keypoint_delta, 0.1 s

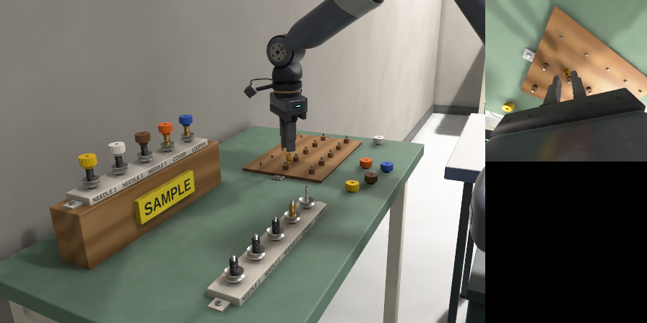R 90 355 1067, 0 100 0, -31 0 95, 22. Base. Camera 410, -2 35 94, 100 5 0

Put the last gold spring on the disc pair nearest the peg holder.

R501510500 B500500500
